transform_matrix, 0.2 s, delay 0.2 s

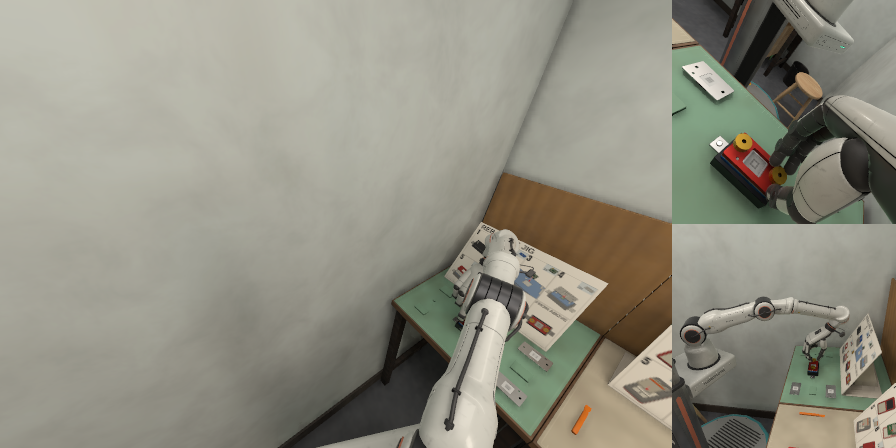R 475 -445 65, -1 4 -100, -56 83 4, 23, tips 20 45 176, 35 88 178, 8 89 178, -15 61 79, -31 59 72. Base. Camera 29 138 840, 82 -14 -56, -17 -99 0
matrix: -0.831 -0.556 -0.013 0.475 -0.556 0.830 0.040 -0.445 -0.012 0.041 -0.999 0.065; gripper: 0.023; thumb: 0.020 0.045 0.176; index: 0.035 0.088 0.178; middle: 0.008 0.089 0.178; ring: -0.015 0.061 0.079; little: -0.031 0.059 0.072
base: 0.000 0.000 0.000

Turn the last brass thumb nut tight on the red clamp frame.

matrix: -0.160 -0.986 -0.041 0.476 -0.987 0.160 0.012 -0.443 -0.005 0.042 -0.999 0.064; thumb: 0.020 0.044 0.176; index: 0.034 0.088 0.178; middle: 0.008 0.088 0.178; ring: -0.014 0.061 0.079; little: -0.032 0.059 0.072
